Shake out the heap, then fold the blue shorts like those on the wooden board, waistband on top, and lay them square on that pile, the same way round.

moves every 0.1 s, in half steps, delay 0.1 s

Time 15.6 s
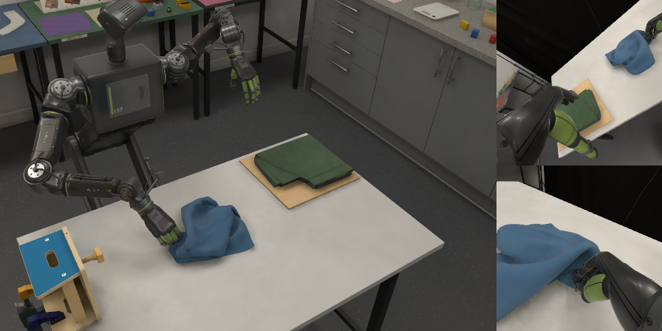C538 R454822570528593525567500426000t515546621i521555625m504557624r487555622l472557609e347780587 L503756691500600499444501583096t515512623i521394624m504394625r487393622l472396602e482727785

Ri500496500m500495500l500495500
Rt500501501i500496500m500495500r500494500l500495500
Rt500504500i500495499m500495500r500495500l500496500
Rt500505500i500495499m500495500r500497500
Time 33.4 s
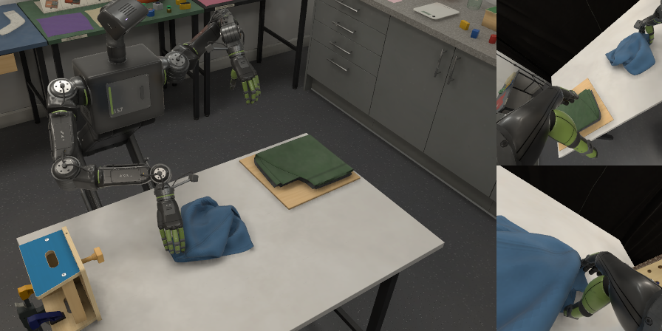C538 R458821562509599490528488405082t515498624i522595626m504595625r487595622l473594607e369777588 L503756691500600499444501583096t515512623i521394624m504394625r487393622l472396602e482727785

hold
hold
Rt501500500
Rt501504501i500499500m500499500r500495500l500498501
R498502498t501514501i500494501m500496500
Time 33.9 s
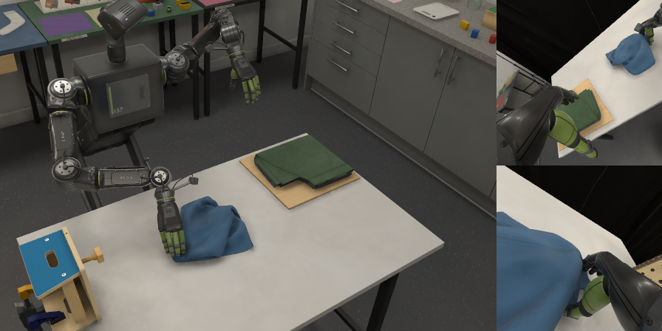C538 R458823562509599490528488405082t515499624i521595626m504595625r487595622l473594607e369778589 L503756691500600499444501583096t515512623i521394624m504394625r487393622l472396602e482727785

Rt501523500i500489501m500494500
R498502500500502502500t501524499i500488501m500494500r500498500l500499500
Rt501517498i500489500m500493500r500496500l500496501
R500502500500500500500t500508498i500489499m500491499r500490500l500491501
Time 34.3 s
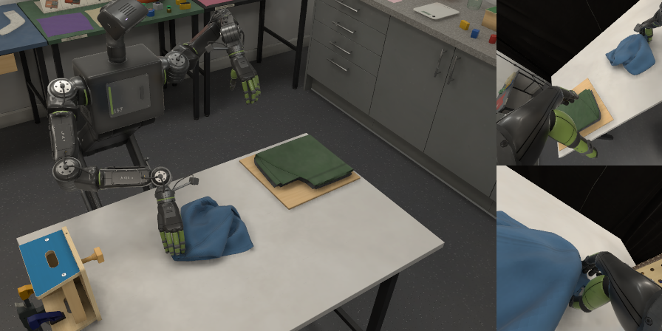C538 R458823562509599490528488405056t516518625i521588626m504589625r487590622l473591608e369778589 L503756691500600499444501583096t515512623i521394624m504394625r487393622l472396602e482727785

Rt500501499m500492499r500489500l500490501
Rt500499500i500494499m500495500l499495500
Rt500493501i500499500m500501501r500501500l500501500
Rt499487501i500504500m500506501r500507500l500507500
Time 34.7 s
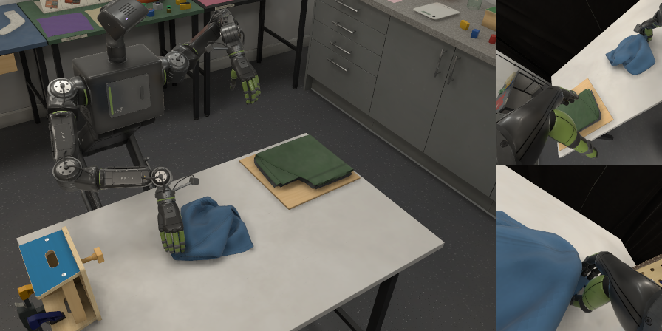C538 R458823562509599489528487405043t516522624i521581625m504580625r487579622l472581609e369778589 L503756691500600499444501583096t515512623i521394624m504394625r487393622l472396602e482727785

Rt499485500i500506500m500507500r500509500l500508500
Rt499487500i500506500
Rt500490500i500504500
R498502500t500492500i500503500
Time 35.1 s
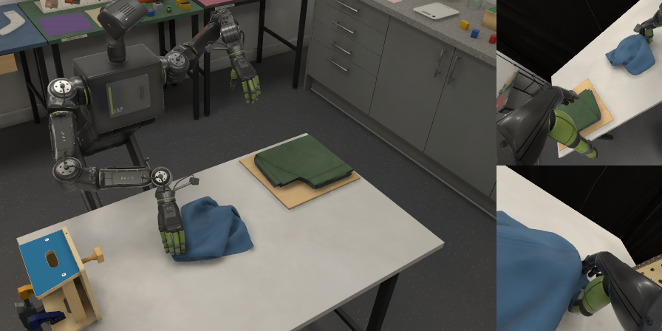C538 R458823562509599490528488405064t515508624i521587626m504587625r487588622l472588609e369778589 L503756691500600499444501583096t515512623i521394624m504394625r487393622l472396602e482727785

hold
Rt500503500i500499500m500499500r500495500l500496500
R500504502t501516499i500493500m500496500l500496500
Rt502528497i500486500m500493500l500498499
Rt502532495i500484499m500491499r500497500l499501498
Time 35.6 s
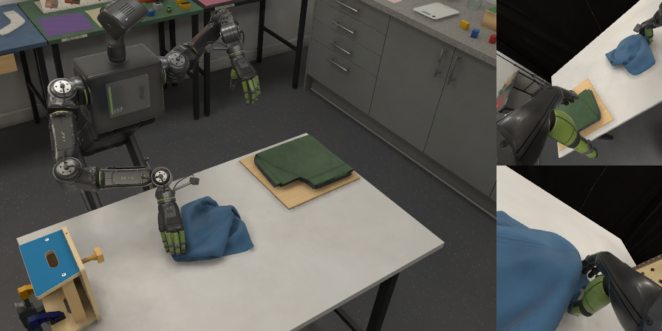C538 R459823562509599490528488405064t515508624i521587625m504586625r487584622l473583611e369778589 L503756691500600499444501583096t515512623i521394624m504394625r487393622l472396602e482727785

Rt501519497i500486499m500491499r500493500l499497498
Rt500505499m500492499r500490500l499492498
Rt500498501m500494500r500490500l500492499
Rt499494501i500496499m500498500r500496500l500498500
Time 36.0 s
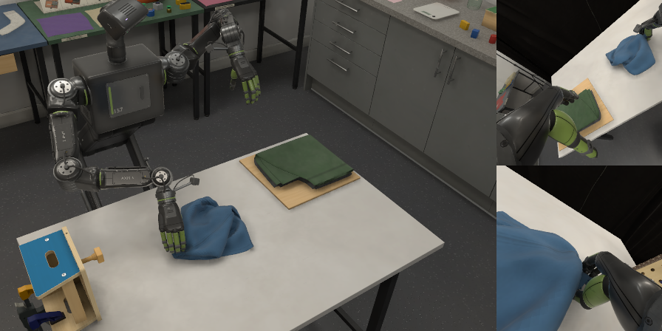C538 R459823562509599489528487405028t516534622i521576625m504576624r487577622l472578609e369778589 L503756691500600499444501583096t515512623i521394624m504394625r487393622l472396602e482727785

Rt499487502i500502500m500505501r500505500l500505500
Rt499482502i500506500m500508501r500510500l500509500
Rt500484501i500507500m500508500r500509500l500509500
R498502500t500488500i500506500m500504500l500505500
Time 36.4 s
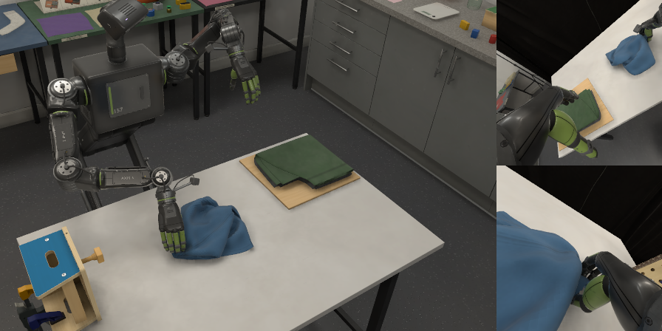C538 R459823562509599489528487405043t515520624i521578625m504578625r487578622l472580609e369778589 L503756691500600499444501583096t515512623i521394624m504394625r487393622l472396602e482727785

Rt500491500
Rt500492500i500502500
hold
Rt500502500i500499500r500494500l500494500
Rt500511500i500494501m500498500
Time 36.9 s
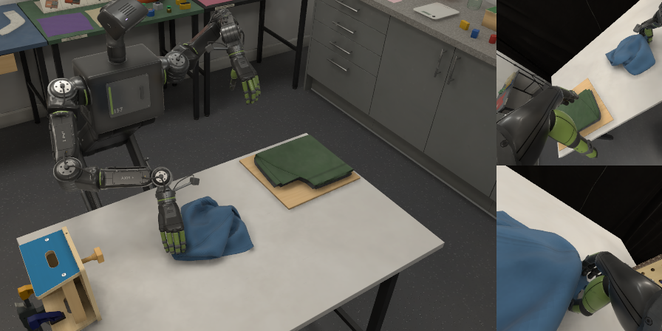C538 R459823562509599490528488405057t515511624i521583625m504582625r487583622l472585609e369778589 L503756691500600499444501583096t515512623i521394624m504394625r487393622l472396602e482727785

Rt501520498i500490500m500495500
R500504500t501524496i500488499m500494499
Rt502523495i500485498m500492499r500497500l500497500
Rt501511497i500488498m500494499r500495500l500495500
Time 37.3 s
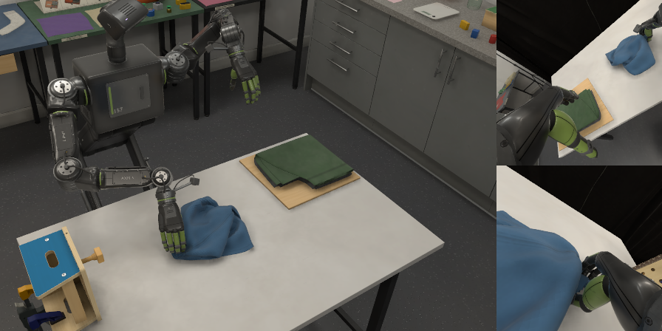C538 R459823562509599490528488405036t516527623i521578625m504578625r487577622l472579609e370778589 L503756691500600499444501583096t515512623i521394624m504394625r487393622l472396602e482727785

Rt500502500i500492499m500496500r500493500l500493500
Rt499498501m500497500r500494500l500494500
R498504502t499496502i500496500m500499501r500498500l500498500
Rt499491502i500499501m500501501r500503500l500503500
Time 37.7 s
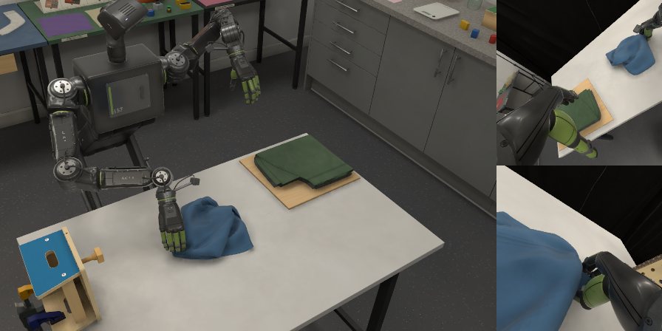C538 R459823562509599489528487405024t516534622i521573625m504572624r487570622l472572609e370778589 L503756691500600499444501583096t515512623i521394624m504394625r487393622l472396602e482727785

Rt499488502i500502501m500503501r500506500l500506500
Rt500489501
Rt500491501i500502500m500502500
Rt500495500
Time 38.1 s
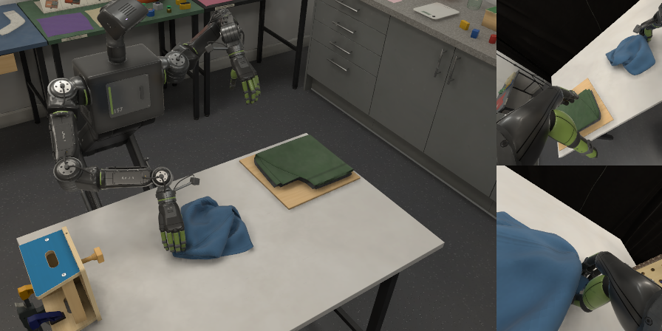C538 R459823562509599489528487405037t515522624i521574626m504573625r487574622l472576609e370778589 L503756691500600499444501583096t515512623i521394624m504394625r487393622l472396602e482727785

hold
Rt500500501i500498500m500498500r500498500l501498500
Rt500507500i500497500r500494500l501494500
Rt501516497i500492499m500496499
R500506500t502523494i500488497m500495498r500495500l500496500
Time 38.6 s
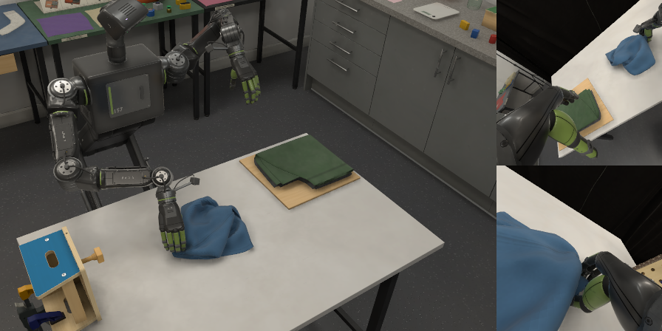C538 R459823562509599489528487405039t515520625i521574625m504573625r487573622l473574609e370778589 L503756691500600499444501583096t515512623i521394624m504394625r487393622l472396602e482727785

Rt501514496i500490498m500496499r500497500l500497500
Rt500503499i500494499r500497500l500497500
Rt500498501m500499501r500497500l500497500
Rt500498501
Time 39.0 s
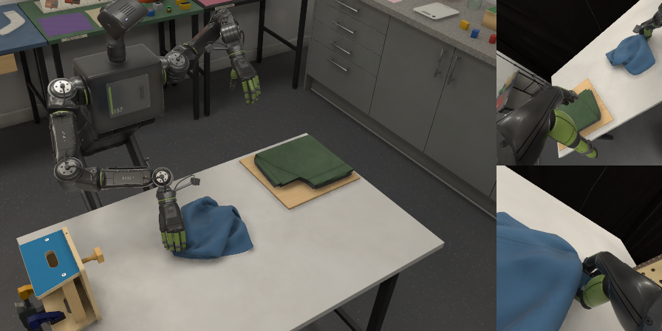C538 R459823562509599489528487405020t516535621i521570624m504569624r487567622l473569609e370778589 L503756691500600499444501583096t515512623i521394624m504394625r487393622l472396602e482727785

Rt500501500m500499500
Rt501511497i499490498m500497499r500499500l500499500
Rt502518494i499486498m500495499
R498506504t502521492i499484497m500494499r500499500l500499500
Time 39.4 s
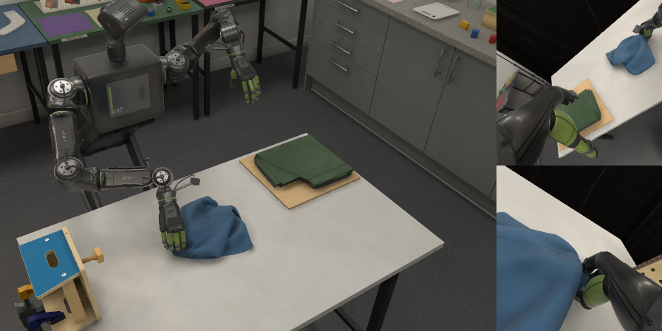C538 R459823562509599489528487405017t516536622i521569624m504567624r487565622l473567609e370778589 L503756691500600499444501583096t515512623i521394624m504394625r487393622l472396602e482727785

Rt502519492i500484496m500493498r500498500l500498500
Rt502518492i500484495m500493498r500497500l500497500
Ri500483495r500497500l500497500
Rm500493498
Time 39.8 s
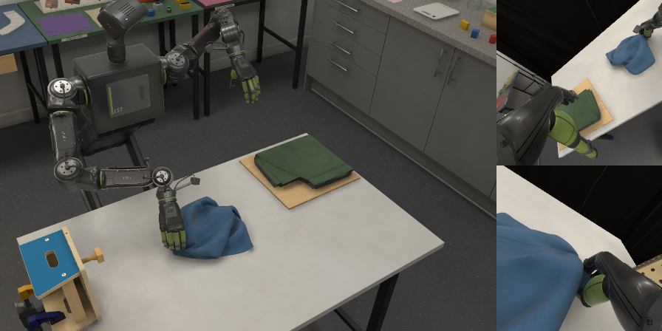C538 R459823562509599489528487405010t516541620i521567625m504564624r487563622l472565609e370778589 L503756691500600499444501583096t515512623i521394624m504394625r487393622l472396602e482727785

Rt502518492i499483495r500498500l500498500
R498508502
Ri499483495m501493498l500498500
Rt503519492r500499500
hold
hold
Rt502520491i499482495m500492497r500499500l500499500
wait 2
Rr500499500
Rt503521491i500482494l500499500
hold
Ri499481494m501491497
Rr500499500
